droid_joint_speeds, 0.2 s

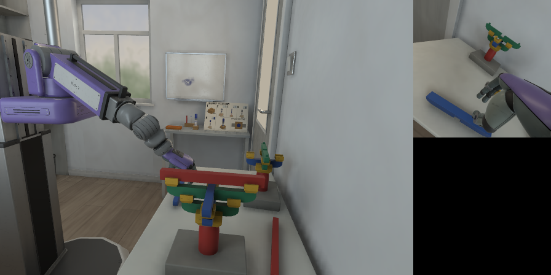R joints 31 67 18 36 -40 -46, 558 -204 818, 2 15 -99, 100 -9 1, 26, tips 15 27 122, 24 68 123, 6 68 123, -9 32 78, -18 32 70. Torso joints 711. Base. Camera 593 -934 1149, 5 97 -23, 100 -4 4

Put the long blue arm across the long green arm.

[0.09, -0.13, -0.033, 0.15, 0.03, -0.24, 0.72, 0.000, 0.000, 0.000, 0.000, 0.000, 0.000, 0.000, 0.000, 0.000, 0.000, 0.000, 0.000, 0.000, 0.000, 0.000, 0.000, 0.000, 0.000, 0.00]
